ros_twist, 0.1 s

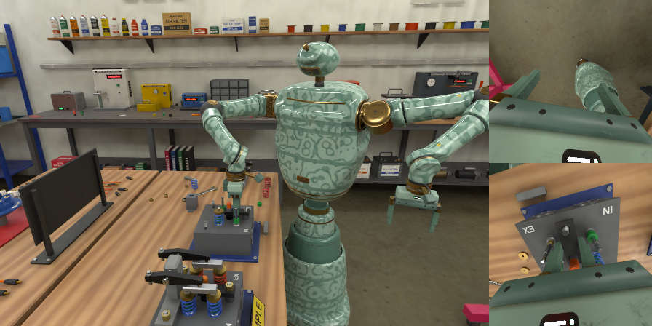R 491 -77 131, 0 0 -100, 82 57 0, 29. L 223 431 136, 0 0 -100, 30 -95 1, 110. Base. Camera 1199 555 661, -72 -60 -35, -64 77 -1

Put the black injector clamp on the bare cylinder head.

right_twist: {linear: {x: 0.005, y: 0.001, z: -0.008}, angular: {x: 0.00, y: 0.00, z: 0.00}}
right_gripper: {position: 0.044}
left_twist: {linear: {x: 0.000, y: 0.000, z: 0.000}, angular: {x: 0.00, y: 0.00, z: 0.00}}
left_gripper: {position: 0.110}
cmd_vel: {linear: {x: 0.000, y: 0.000}, angular: {z: 0.00}}
